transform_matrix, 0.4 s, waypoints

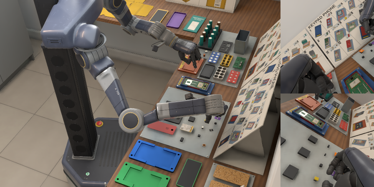R 543 -244 795, -12 5 -99, 35 94 1, 5, tips 17 33 106, 18 61 108, 6 43 74, -10 40 66, -21 39 59. L 482 35 846, 45 -21 -87, -79 37 -50, 0, tips 21 -44 81, 18 -48 124, 6 -44 74, -10 -40 66, -22 -38 59. Base. Camera 439 -1351 1992, -11 72 -69, 99 10 -6
right matrix: -0.928 0.351 -0.125 0.543 0.347 0.936 0.055 -0.244 0.136 0.008 -0.991 0.795; gripper: 0.005; thumb: 0.017 0.033 0.106; index: 0.018 0.061 0.108; middle: 0.006 0.043 0.074; ring: -0.010 0.040 0.066; little: -0.021 0.039 0.059
left matrix: -0.423 -0.786 0.451 0.482 -0.906 0.369 -0.206 0.035 -0.004 -0.496 -0.868 0.846; gripper: 0.000; thumb: 0.021 -0.044 0.081; index: 0.018 -0.048 0.124; middle: 0.006 -0.044 0.074; ring: -0.010 -0.040 0.066; little: -0.022 -0.038 0.059
base: 0.000 0.000 0.000

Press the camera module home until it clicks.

right matrix: -0.928 0.351 -0.125 0.543 0.347 0.936 0.054 -0.244 0.136 0.006 -0.991 0.796; gripper: 0.004; thumb: 0.017 0.032 0.106
left matrix: -0.409 -0.721 0.559 0.524 -0.912 0.325 -0.249 -0.014 -0.002 -0.612 -0.791 0.820; thumb: 0.021 -0.045 0.081; index: 0.017 -0.048 0.125; middle: 0.006 -0.043 0.074; ring: -0.010 -0.040 0.067
